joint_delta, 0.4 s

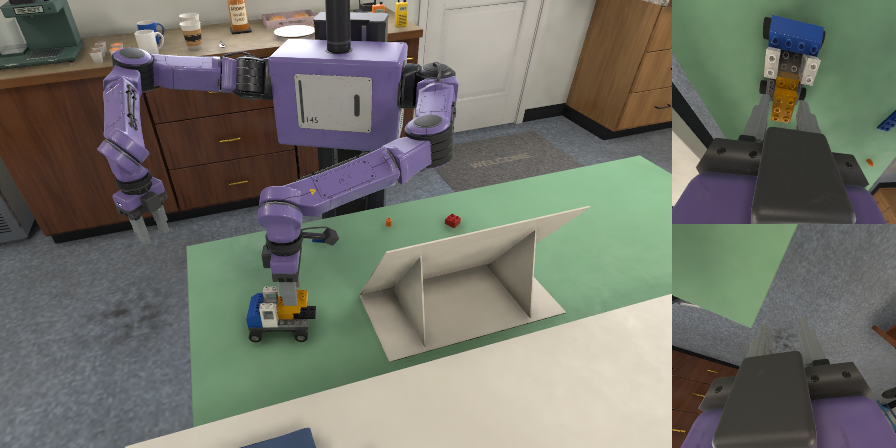R joints 119 62 56 98 -49 -95 -8, 515 -341 153, 0 0 -100, 93 -37 0, 41. L joints 91 7 82 59 -54 -100 4, 591 9 109, 0 0 -100, -98 -20 0, 41. Torso joints 659. Base. Camera 1196 266 787, -76 -20 -62, -22 97 -3

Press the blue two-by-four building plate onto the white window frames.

R499500500500499501499500 L595495534483618374549500 B500500500
